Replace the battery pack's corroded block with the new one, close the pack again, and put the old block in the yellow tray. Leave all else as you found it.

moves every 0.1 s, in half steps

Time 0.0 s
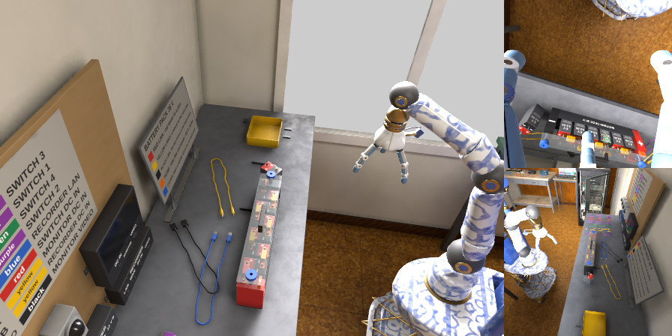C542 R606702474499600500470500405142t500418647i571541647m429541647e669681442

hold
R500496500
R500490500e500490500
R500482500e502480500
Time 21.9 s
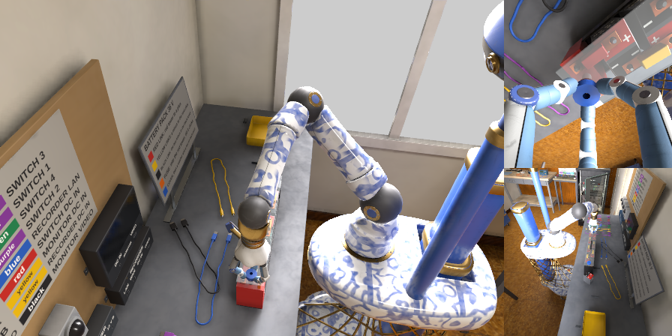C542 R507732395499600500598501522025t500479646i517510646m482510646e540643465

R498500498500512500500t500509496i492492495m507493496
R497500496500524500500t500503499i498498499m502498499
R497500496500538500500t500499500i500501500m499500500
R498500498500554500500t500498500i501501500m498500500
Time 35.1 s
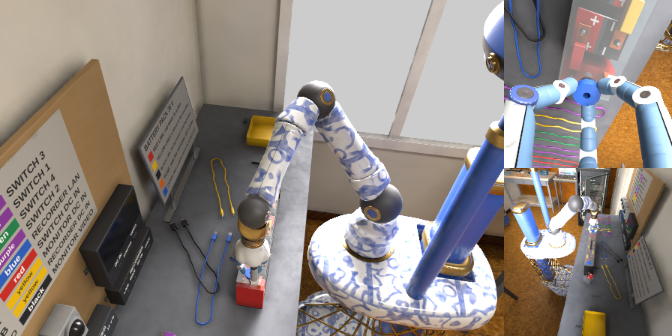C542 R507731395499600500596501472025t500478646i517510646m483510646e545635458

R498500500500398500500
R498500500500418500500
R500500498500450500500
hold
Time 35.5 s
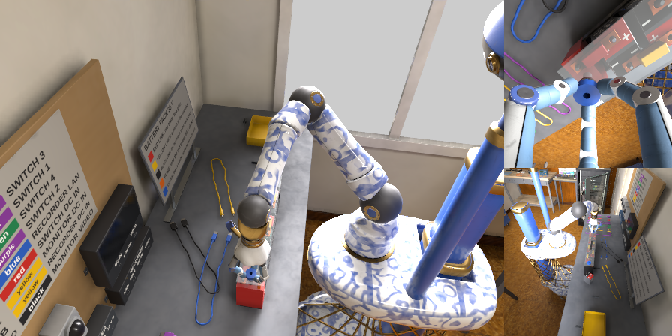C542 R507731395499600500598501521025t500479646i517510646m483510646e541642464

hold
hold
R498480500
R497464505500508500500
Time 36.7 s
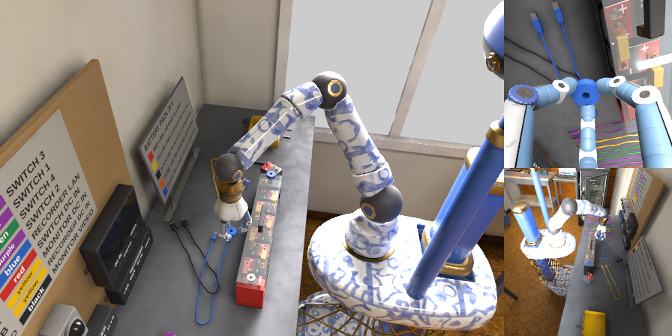C542 R491729430500600500548500413025t500478646i517509646m483510646e554634469

R459534592502602502500e495508505
R458540590502604502500e485516509
R460546589502602502500
R461550585502602502500
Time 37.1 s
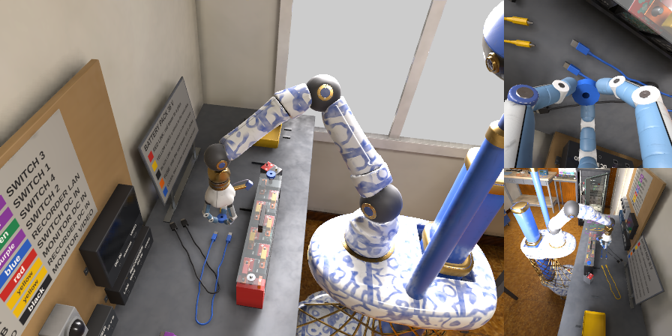C542 R482738450501600500473500404025t500478646i517509646m483510646e551637471

R461554585502602502500
R463552583502600502500
R461552585502602502500m513489492
R461552585502602502500e466546515
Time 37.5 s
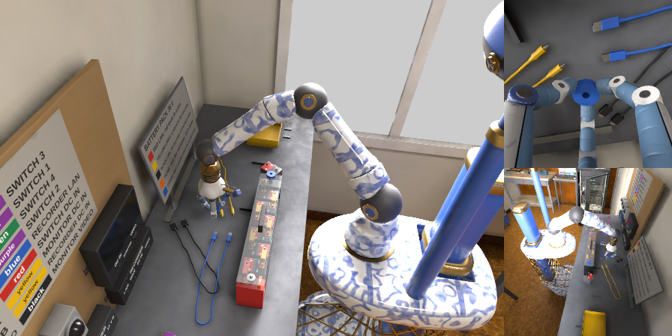C542 R473749468501600500414501450025t500478646i517509646m483509646e544645473

R463552583502600502500
R465554580502598502500
R466552568502584502500
R473550552502564502500
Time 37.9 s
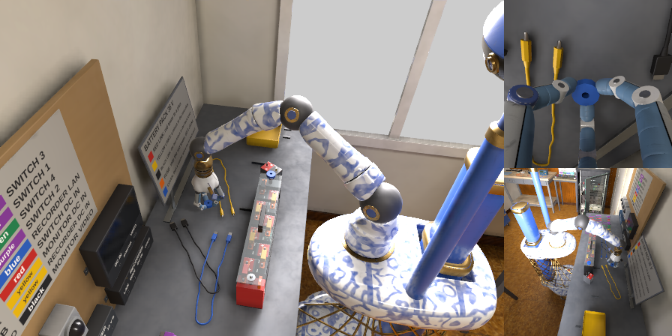C542 R466760485501600499401501515025t500478646i517509646m483509646e536656475

R485546529500538502500
R496540509500514502500
R500522500
hold
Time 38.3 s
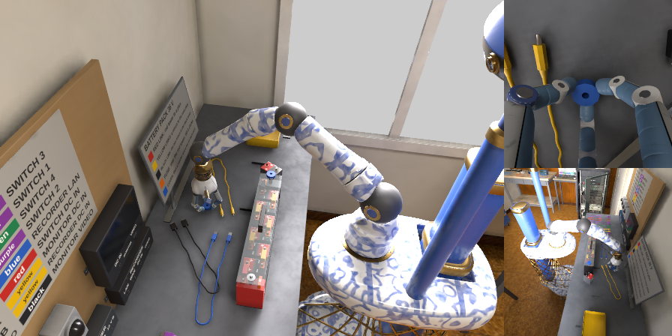C542 R464767487500600499404500526025t500478646i517509646m483509646e533662476

Rt500513494i488491493
hold
R500500500500500500500
hold
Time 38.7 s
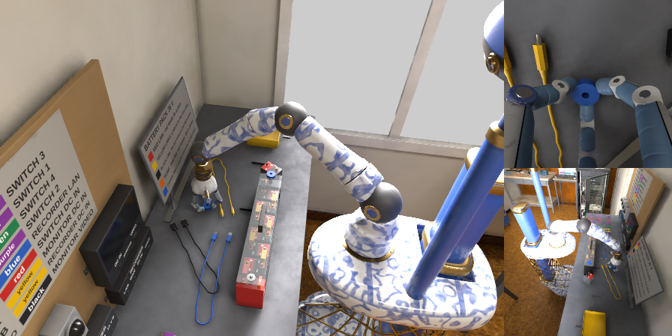C542 R464767488500600500404500527025t500477646i517509646m483509646e533662476

hold
hold
R500500500500500500500
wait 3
Ri488492494m511490494
R500502500500500502500t500506497i494496497m506495497
R500504498501498504500t500499500i500499500m501500500
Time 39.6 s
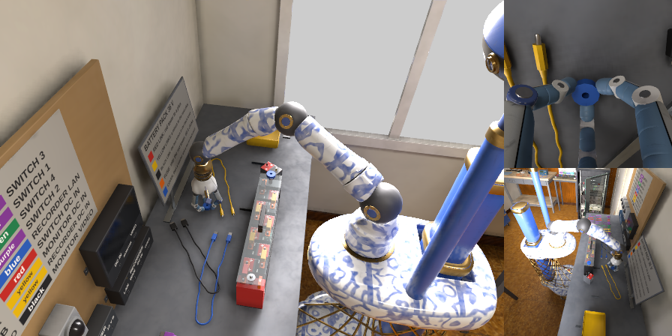C542 R464767488500600500404500527025t500477646i517509646m483509646e533662476

R500504498500498500500i501500500m499501500
Rt500499500i501501500m499501500
R500500500500500498500t500498500i502501500m498501500
R500492500t500497500i503502500m497501500
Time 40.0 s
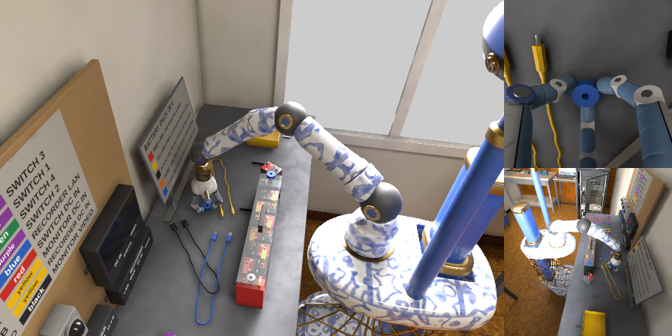C542 R464767487500600500403500526030t500475646i519510646m481510646e533662476

R502474500500502500500t500497500
R506458501500508500500i504502500m496502500
R525442503500540500500t500500501i503502500m497502500
R544432506500576500500i503502500m498502500
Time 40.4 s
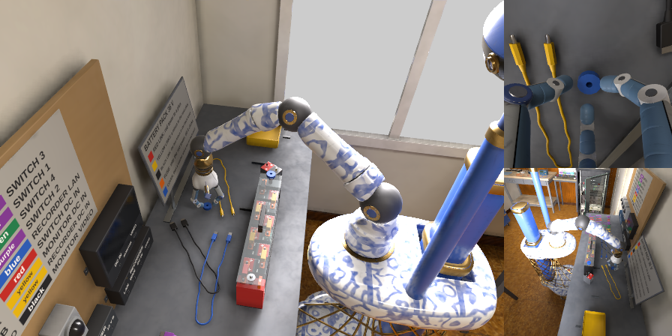C542 R467759488500600500408500538037t500472646i522512646m477512646e536655475

R556434507500596500500m499502500
R561442509500604500500i501501501
R561446509500606500500t500499499
R562444506500606498500m499500500e545442469
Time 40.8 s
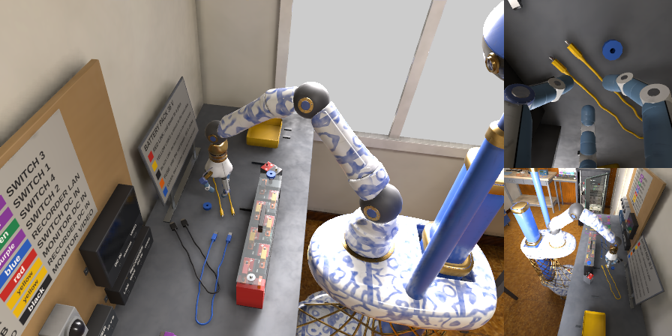C542 R479746489499600500458500591040t500473647i524514647m476514646e545640468

R562446506500604498500
R563448508500606498500
R563448508500606500500
R565450508500606500500
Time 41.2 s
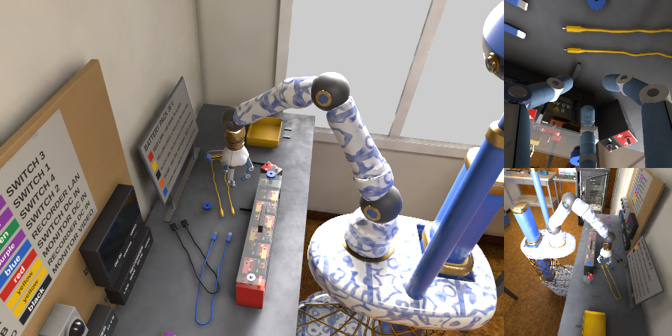C542 R493734491499600500536501593041t500472646i524514647m476514646e555629460

R565452508500604498500
R565454508500604498500
R569462507500604498500
R573472508502604498500
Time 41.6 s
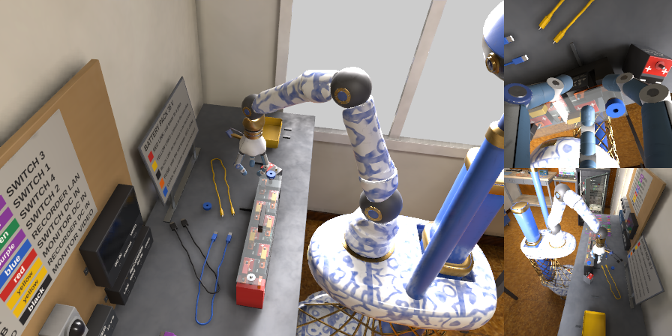C542 R507725493499600500591501541041t500472646i524514647m476514646e565621451

R573480508502600498500
R569486509500592500500
R552498506500570500500
R531508504500542498500
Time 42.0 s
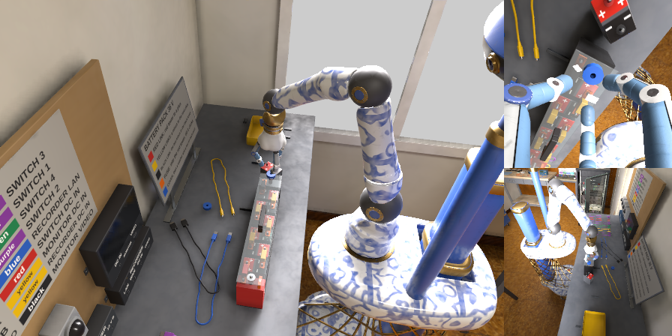C542 R521722495498600500597502476041t500472646i524514647m476514646e573617446

R513508502500518498500
R502502502500504498500
R500500500
hold
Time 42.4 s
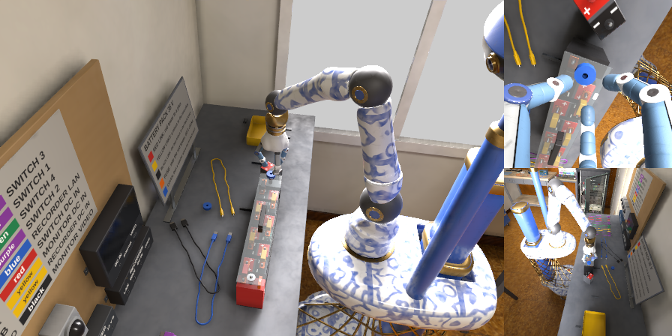C542 R523723495499600500595500468041t500472646i524514647m476514646e573617446

R498504500
R497520505e492506514
R493538507e482510522
R495546505e478512521
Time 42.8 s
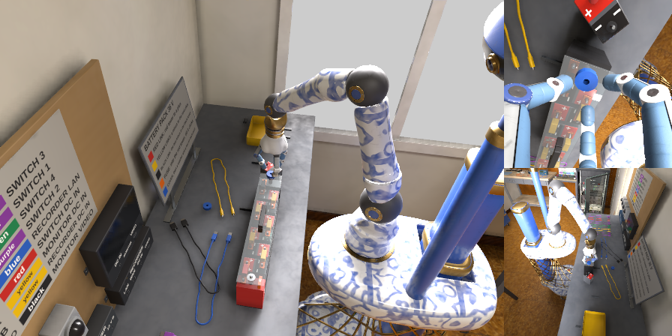C542 R522727496500600500595500468041t500472646i524514647m476514646e571619449

R496542503
R500524500502502500500
hold
R500500500500500500500
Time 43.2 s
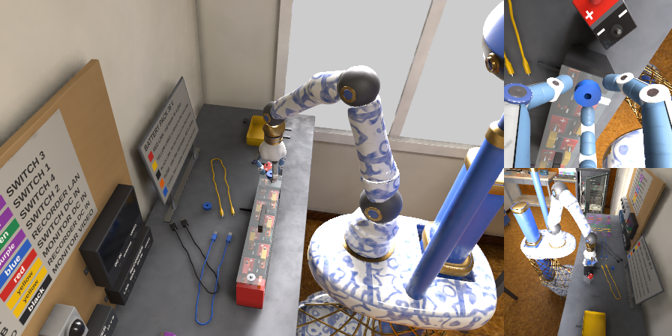C542 R522733496500600501595500467041t500472646i524514647m476514646e568620451

hold
hold
R500498500500498500500t500502500i497499499m502499500
R500498500500496500500t500507500i495497499m504498500
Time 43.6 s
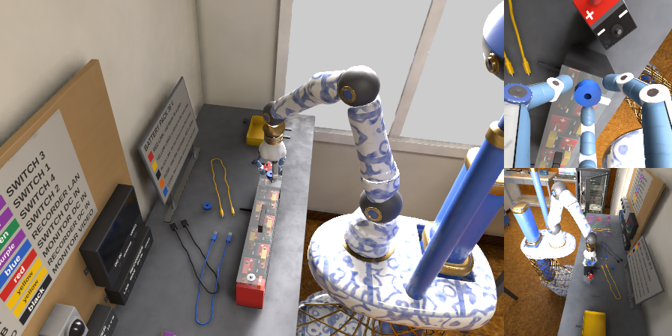C542 R522733496500600500595500468040t500472646i524513647m476514646e567620451

R500500500500496500500t500509501i495497500
R500500500500492500500t500504500i496498500m504498500
R500500500500482500500t500501500i496498500m504498500
R500500500500464500500t500499500m504498500
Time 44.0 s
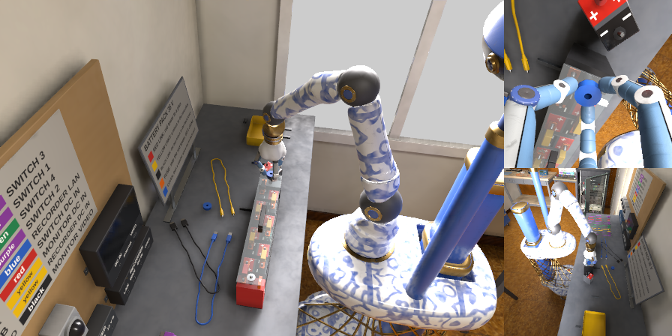C542 R522733496500600500597500476029t500478647i519511647m480511646e568620451

R500500500500432500500t500504499i497498499m503499499
R500500500498400500500t500510497i492494496m509496496
R500500500498388500500t500514494i487491492m515494492
R502500500500384500500t500514494i485489491m516493492
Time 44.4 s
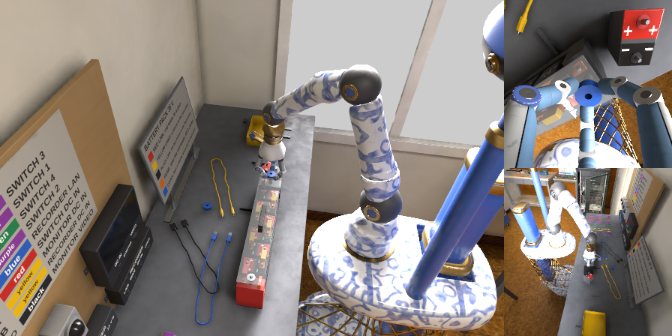C542 R522733496500600500592500540026t500480646i517511646m481509646e569620453

R502498500500384500500t500513494
R502498502498384500500m515494493
R500498502498384500500
R500498502498384500500i486490492m515495493e514502518
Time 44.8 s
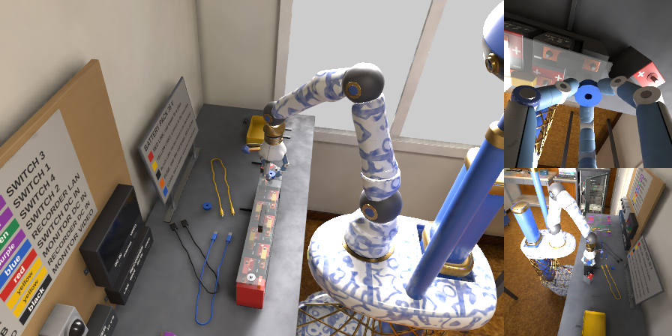C542 R522733496499600500529500596025t500480646i517511646m481509646e571620455

R500498502500384500500
R500498502500386500500
R500498502500384500500
R498498502498384500500
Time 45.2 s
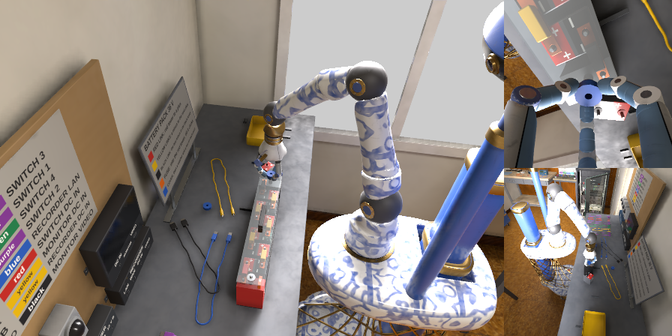C542 R522733496500600500446500584025t500480646i517510646m481509646e574620458

R498498502498384500500
R498500502500384500500i487489492m516496493e514502518
R498500500500384500500
R498498500500384500500
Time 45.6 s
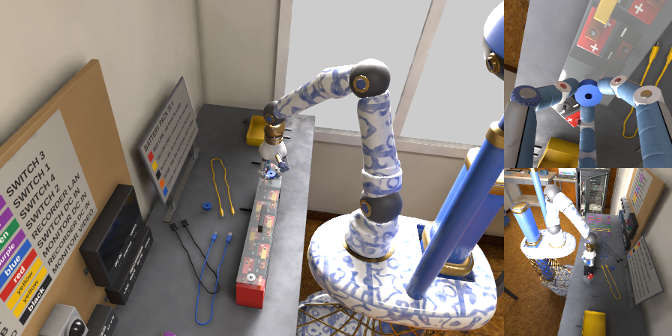C542 R522733496500600500401500513025t500480646i518510646m482510646e576621461

R498498500500382500500
R498500500498384500500
R498500498498386498500
R500500498500384500500e519506523
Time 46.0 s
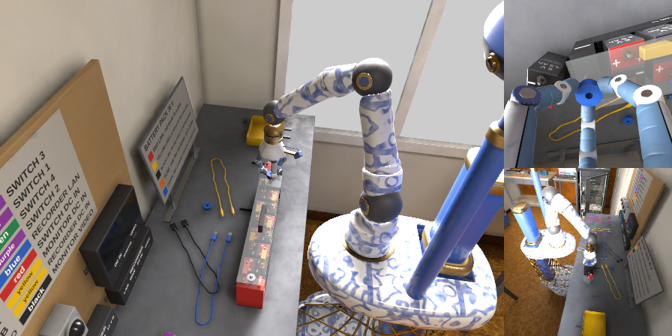C542 R522733496500600500426500433025t500480646i519510646m483510645e579622465

R500500498500384500500i484490491m513494493
R500500498498384500500
R500500498498384500500
R500500498500386500500
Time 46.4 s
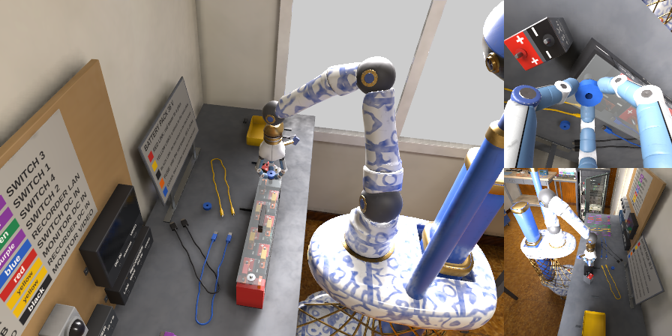C542 R522733496500600500505500400025t500480646i518510646m482510645e583623470

R500500498500400500500
R500500500498418500500
R500500500498452500500i485489492m514495494
hold
